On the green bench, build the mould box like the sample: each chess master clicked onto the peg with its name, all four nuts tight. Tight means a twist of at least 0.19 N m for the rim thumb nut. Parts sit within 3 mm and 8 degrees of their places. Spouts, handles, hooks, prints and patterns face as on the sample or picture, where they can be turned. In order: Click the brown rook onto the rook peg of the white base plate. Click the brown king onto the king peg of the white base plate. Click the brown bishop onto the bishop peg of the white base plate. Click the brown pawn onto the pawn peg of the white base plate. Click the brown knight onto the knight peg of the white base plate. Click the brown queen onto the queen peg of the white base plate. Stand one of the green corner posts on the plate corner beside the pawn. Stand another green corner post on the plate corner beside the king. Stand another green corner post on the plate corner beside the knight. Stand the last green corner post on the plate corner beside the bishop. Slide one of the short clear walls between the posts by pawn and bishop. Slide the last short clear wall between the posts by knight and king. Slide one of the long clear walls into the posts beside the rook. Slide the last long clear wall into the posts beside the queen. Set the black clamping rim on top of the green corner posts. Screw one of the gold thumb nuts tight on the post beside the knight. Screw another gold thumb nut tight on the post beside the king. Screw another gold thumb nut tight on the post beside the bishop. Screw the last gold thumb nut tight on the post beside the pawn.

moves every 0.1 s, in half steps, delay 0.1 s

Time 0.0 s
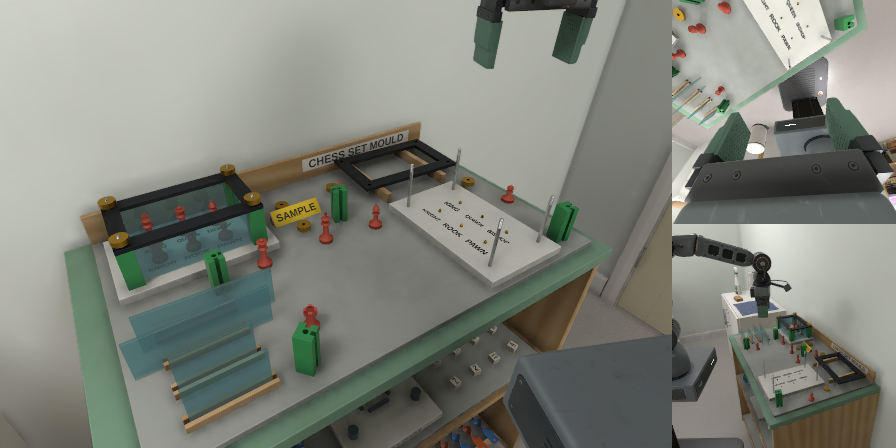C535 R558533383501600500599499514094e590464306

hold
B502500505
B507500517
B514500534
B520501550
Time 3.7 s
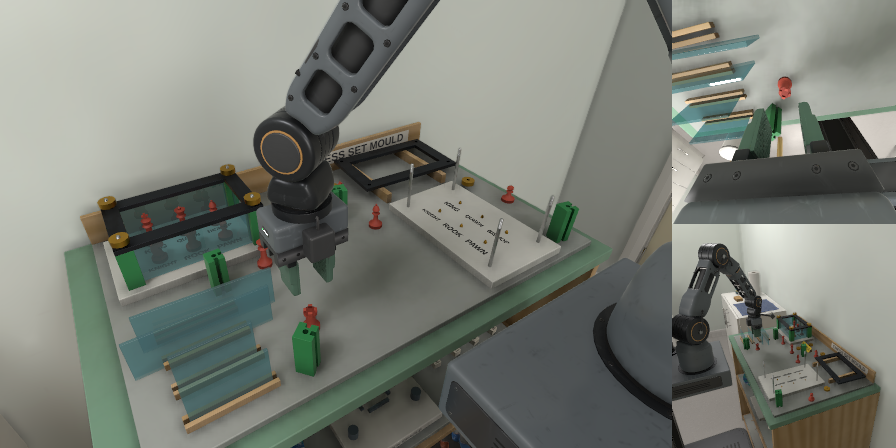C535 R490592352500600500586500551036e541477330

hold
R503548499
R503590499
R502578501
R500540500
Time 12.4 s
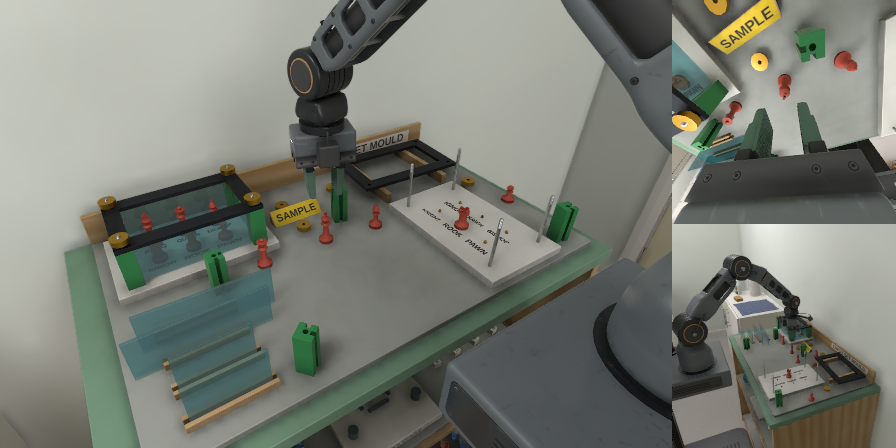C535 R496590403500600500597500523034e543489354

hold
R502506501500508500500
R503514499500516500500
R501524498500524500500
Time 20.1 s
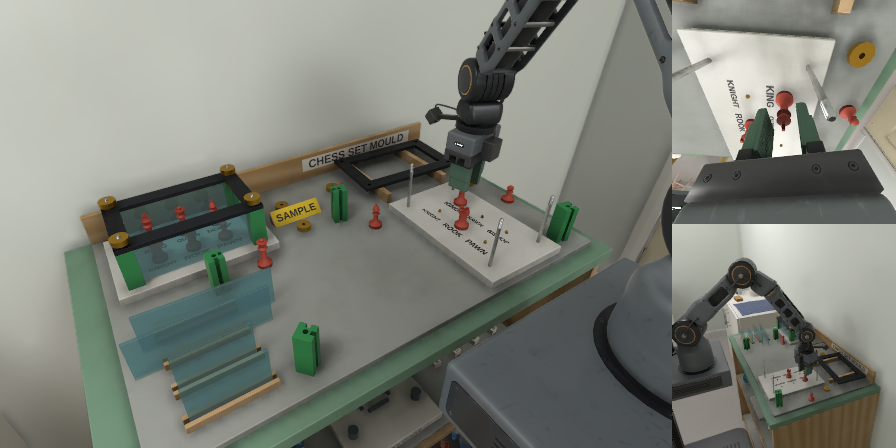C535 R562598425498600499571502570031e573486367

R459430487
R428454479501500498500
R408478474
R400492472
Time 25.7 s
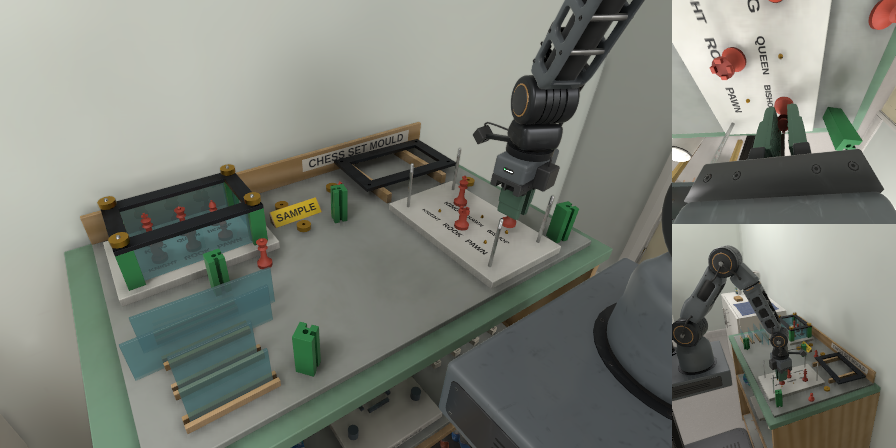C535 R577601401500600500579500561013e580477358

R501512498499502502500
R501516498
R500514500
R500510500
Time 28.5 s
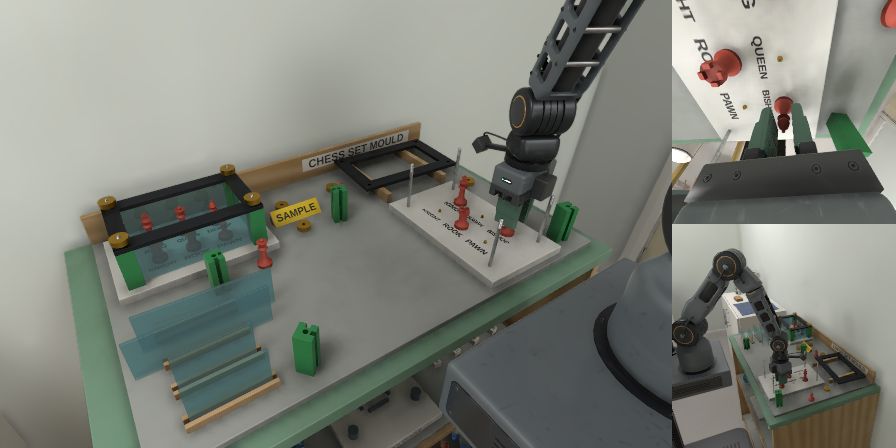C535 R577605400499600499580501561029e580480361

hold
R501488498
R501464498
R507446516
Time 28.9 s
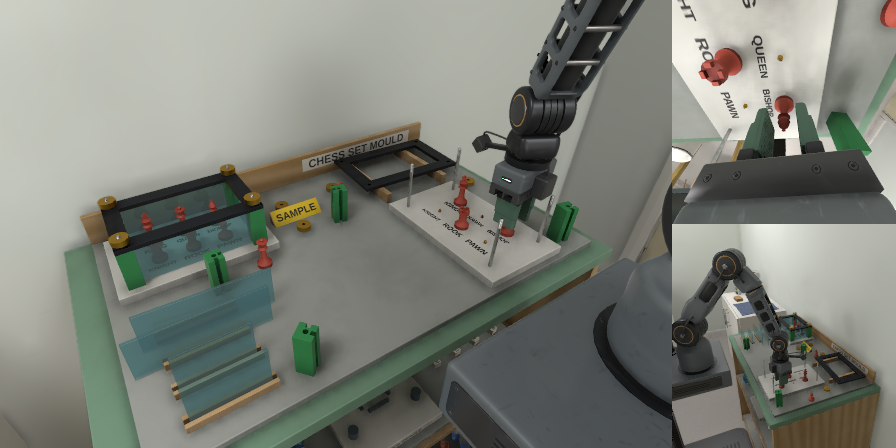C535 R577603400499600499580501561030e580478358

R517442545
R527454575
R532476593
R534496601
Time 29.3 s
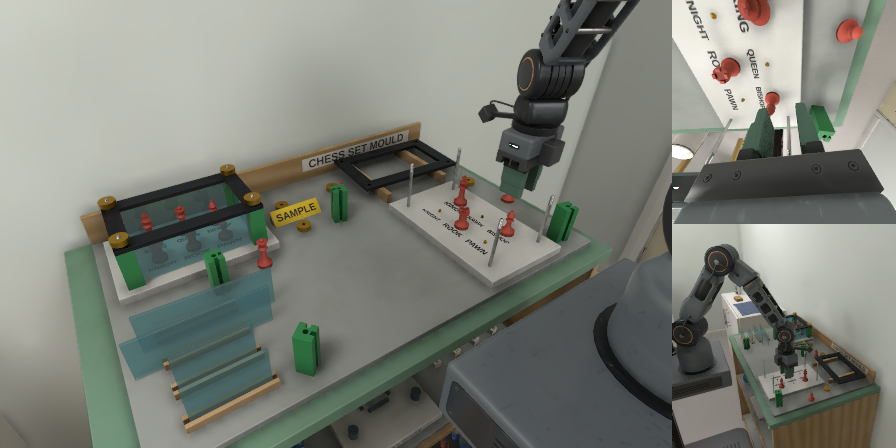C535 R581592412499600499580501561030e583478359

R535508604501500498500
R529518586
R519530556503500499500
R510528530
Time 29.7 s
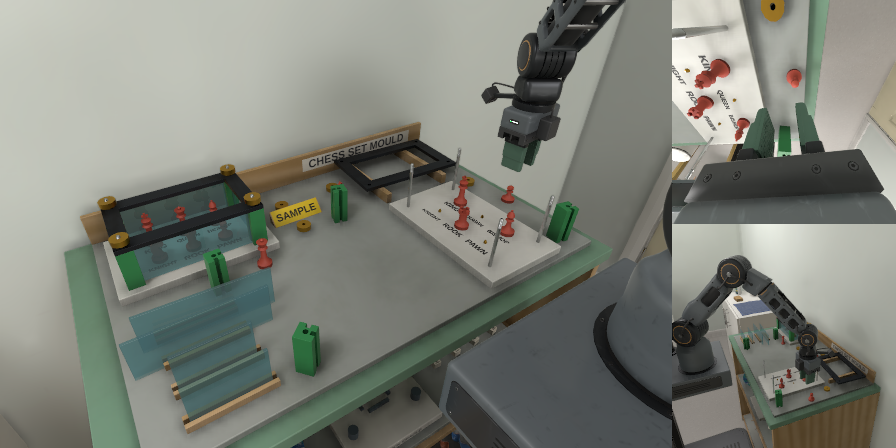C535 R588595432500600499580501561030e586488370

R504514509
hold
hold
hold
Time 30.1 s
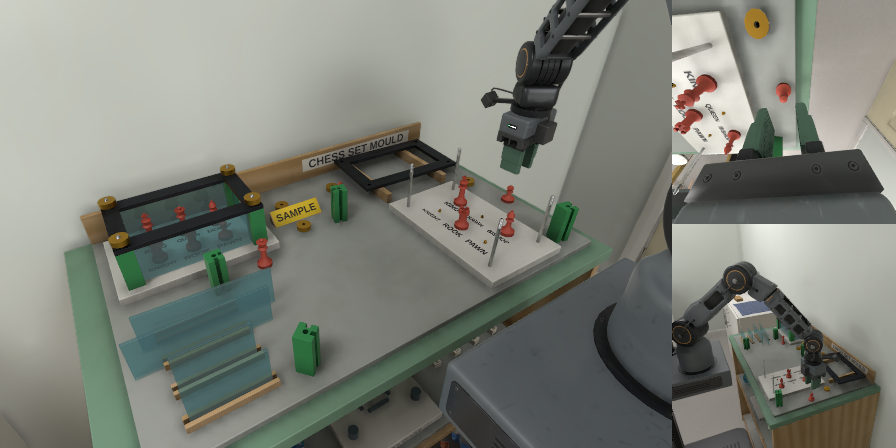C535 R589597434500600500580500561030e586490371

R499534497
R501564494
R502558497
R501534498
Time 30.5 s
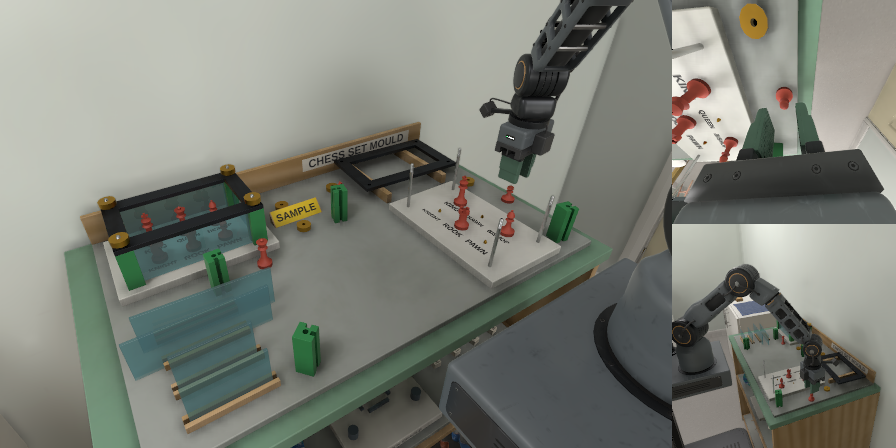C535 R589606433500600500580500561030e586495375

R501522498
R500522500
hold
hold
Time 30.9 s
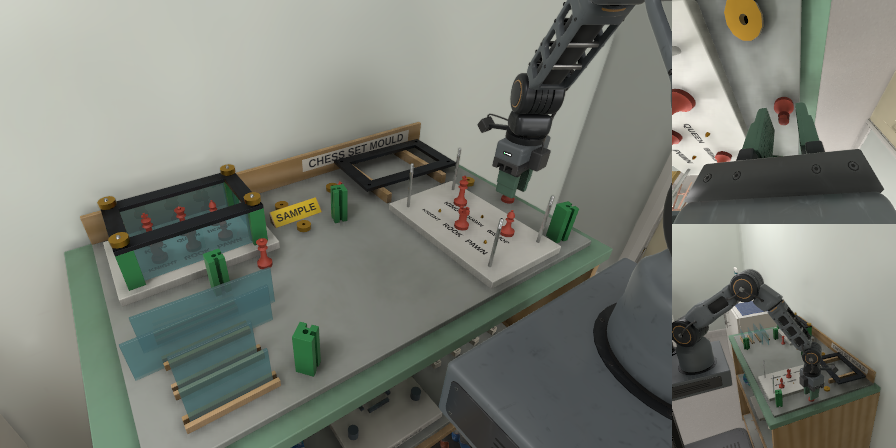C535 R589611433500600500580500561030e586497377

R500500500
hold
R500500500500500500470
hold
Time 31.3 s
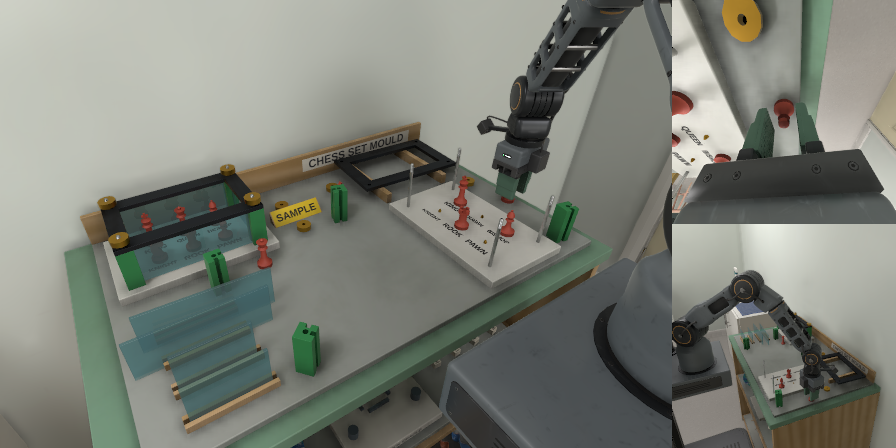C535 R589611433500600500580500561030e586497377

hold
hold
hold
hold
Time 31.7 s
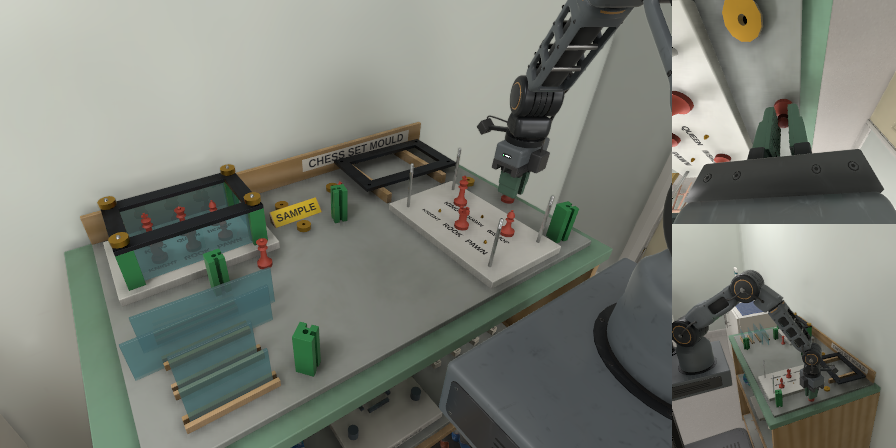C535 R589611433500600500580500561012e586497377

R498496499
R498478499
R498456496
R490432482500502500500
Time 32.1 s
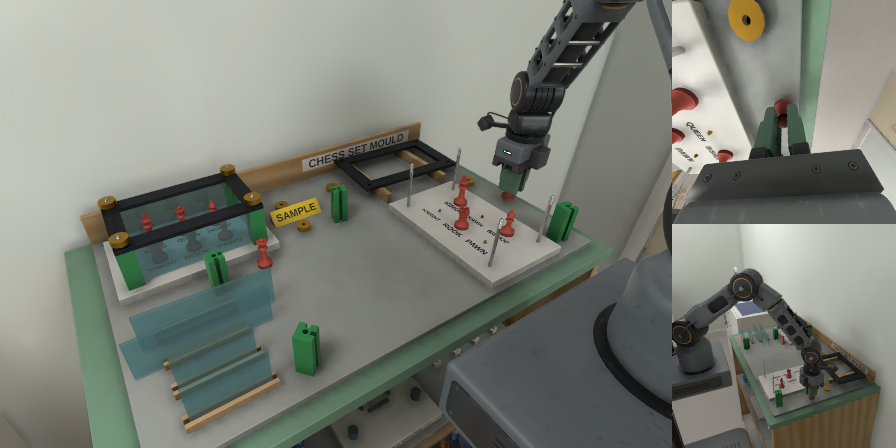C535 R589606433500600500580500561012e586494374

R480420464500504500500
R468428445500506500500
R458446430497506501500
R451466419497506501500
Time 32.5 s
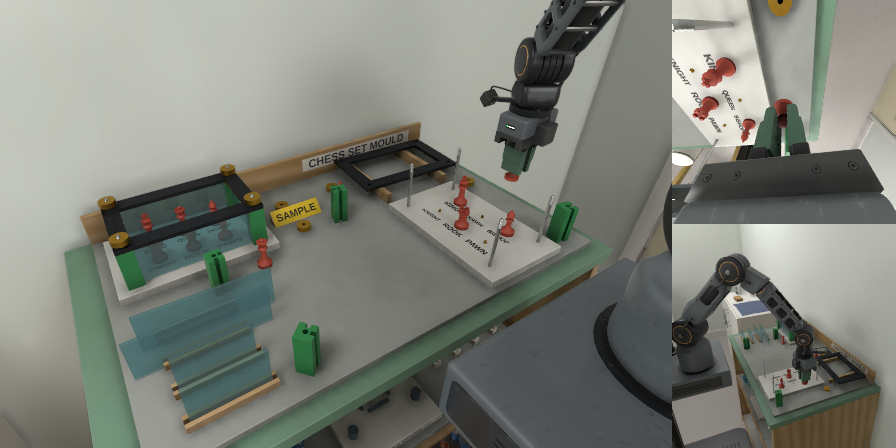C535 R582591422500600500582500557012e583480362

R447482414500508500500
R447498411500508500500
R447514414499508502500
R453536424499506502500
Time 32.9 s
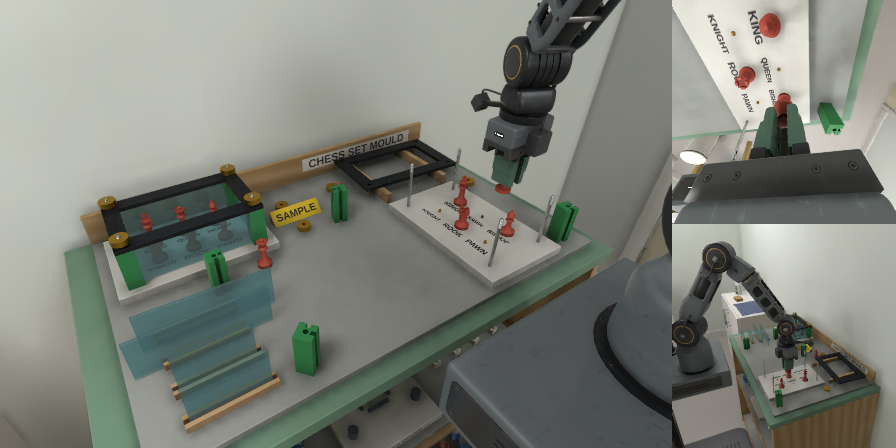C535 R571590403500600501585500553012e578473350

R463554438497506501500
R476558462
R491548485500502500500
R498526496
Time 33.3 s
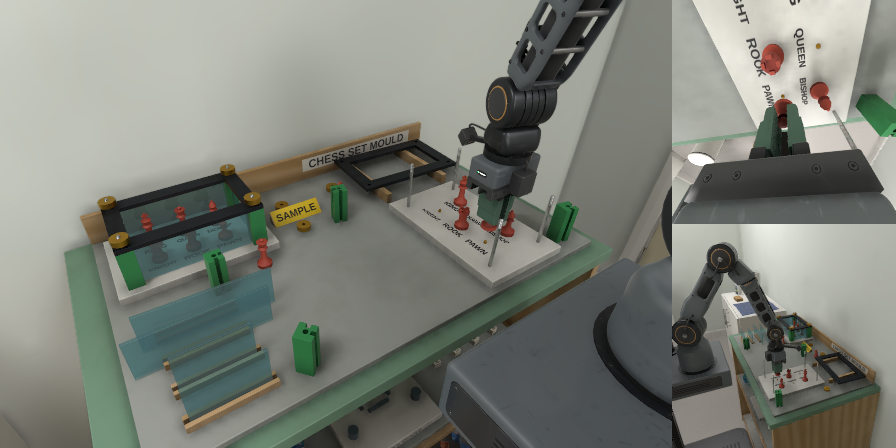C535 R565601394500600500587500550012e574476355

hold
R500500500
hold
R500502500
R500508500499500502500
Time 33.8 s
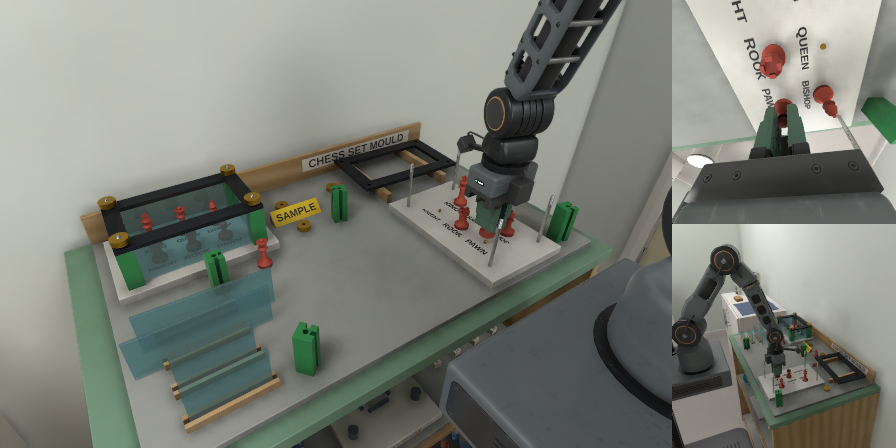C535 R565602394500600500587500550012e573477355

R502516501497500501500
R502516501497500501500
R500512500
R500510500
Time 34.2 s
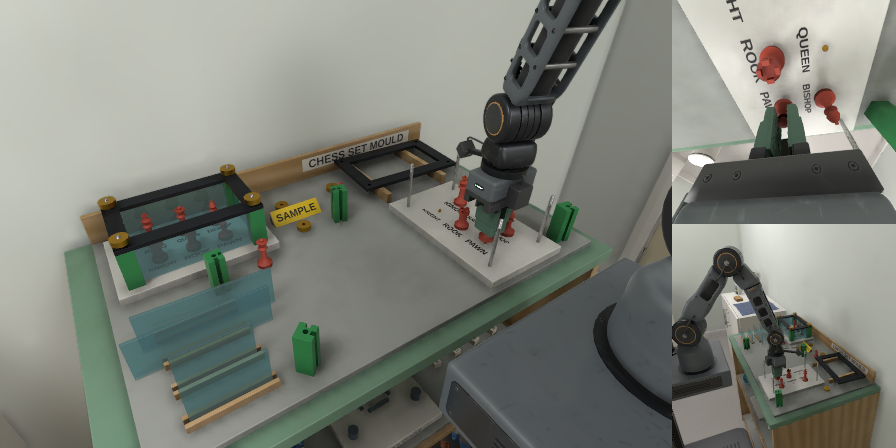C535 R565605394499600498587501550012e573479358

R500512500
R500514500
R500516500
R499522502
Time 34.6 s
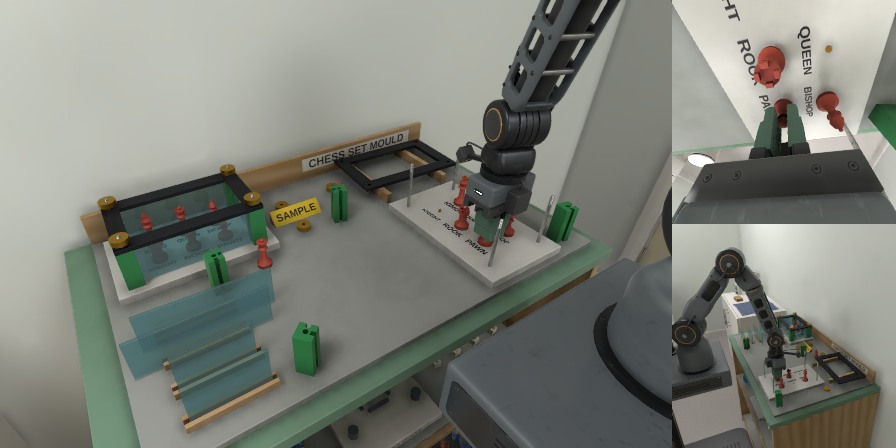C535 R565607393499600499587501550012e573480360

R499528502
hold
hold
R500520500
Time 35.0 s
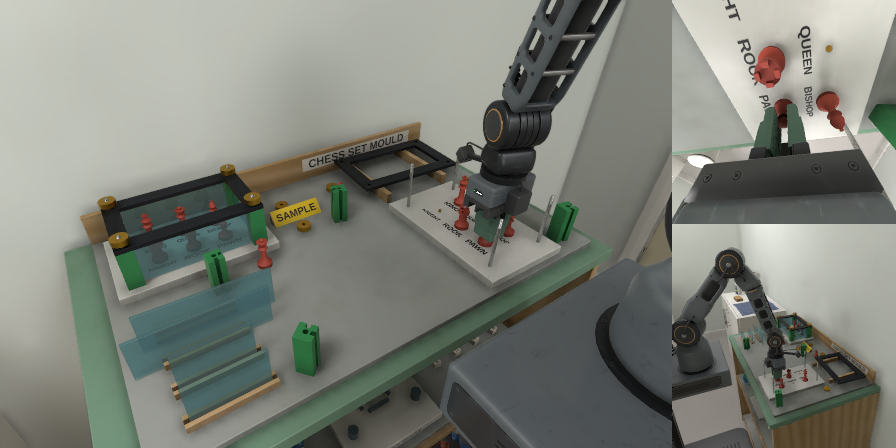C535 R565607393499600499587501550012e573480360

R500510500
R500504500
R500498500
hold
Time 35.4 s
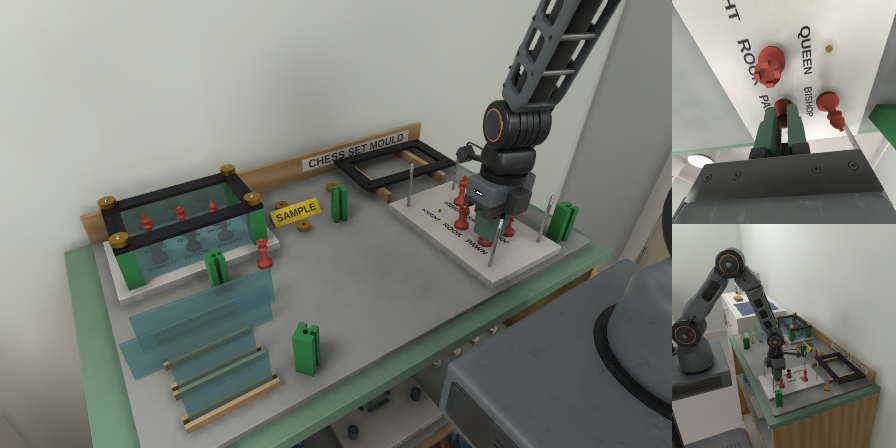C535 R565607393499600499587501550012e573479359

hold
R500498500500500500514
hold
hold
R500498500
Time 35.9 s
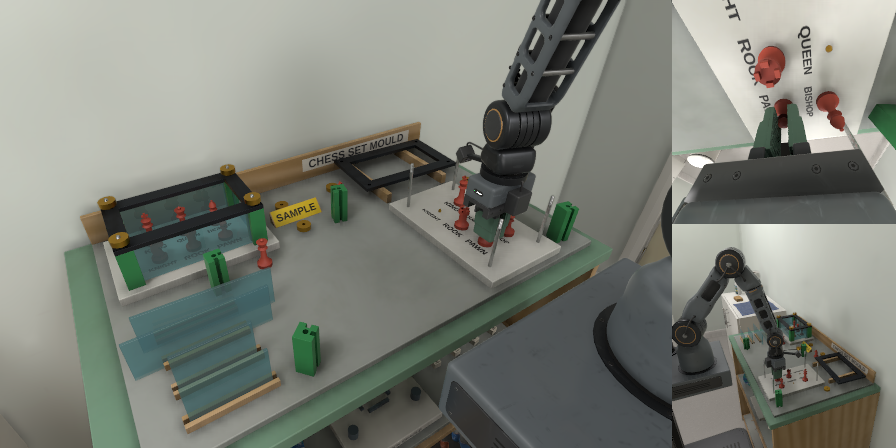C535 R565607393499600499587501550022e573479359

R500496500
R500476500
R497452501500504500500
R482428510500516500500
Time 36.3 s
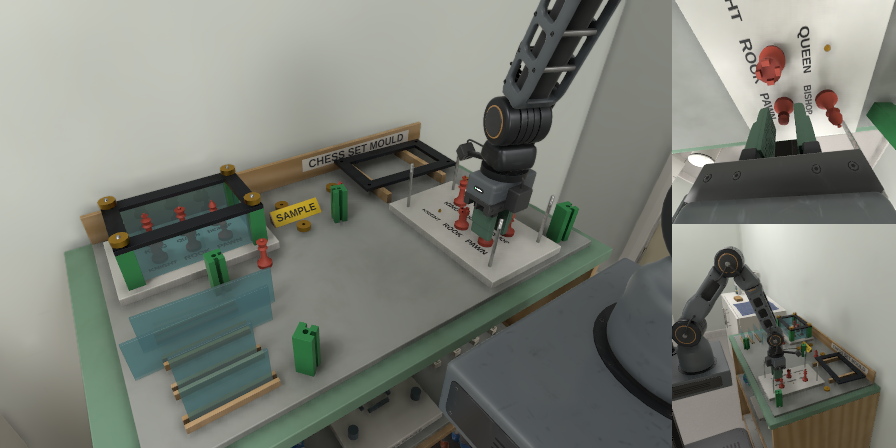C535 R565603393499600499587501549026e574476355

R465418523500530500500
R444428538498542499500
R426446551498548499500
R415466558500552500500
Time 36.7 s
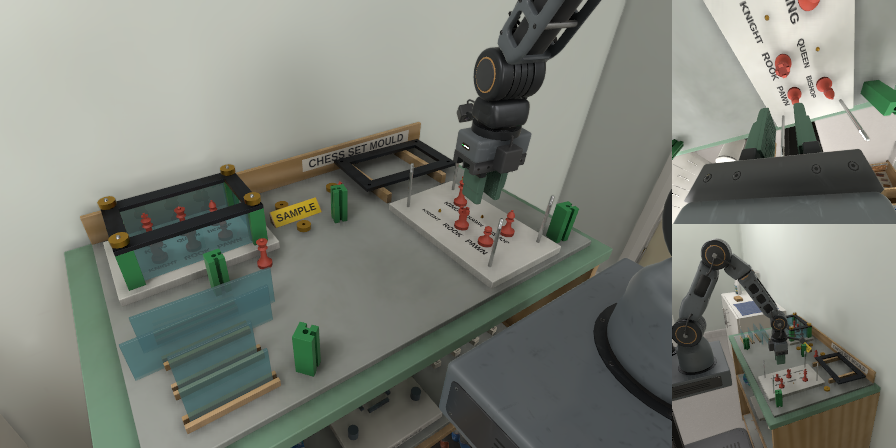C535 R556587400500600499596501526026e571472348

R412478559500554500500
R411486561500554500500
R410492562500556500500
R409498561501556503500
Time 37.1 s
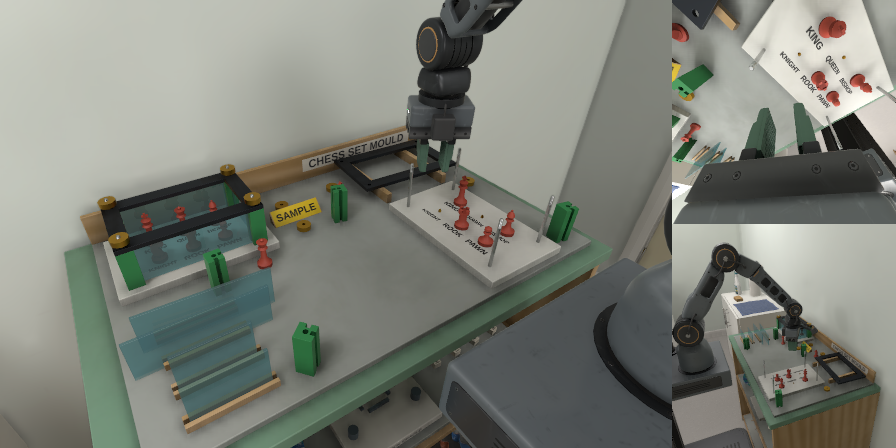C535 R537583413500600499599499486026e562479355

R409504561501556503500
R410510562500554500500
R411520561500554500500
R419538556502552501500
